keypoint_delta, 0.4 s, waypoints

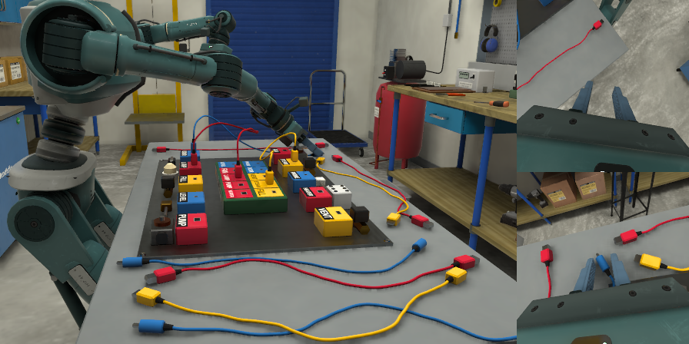R 171 317 1341, 75 65 13, 16 1 -99, 29. L -174 135 1593, -30 90 -31, -73 -1 68, 36. Base. Camera 336, 0 27 96, 100 0 0

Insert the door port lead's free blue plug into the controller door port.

R500502499504501473495500530 L500500500 B500500500
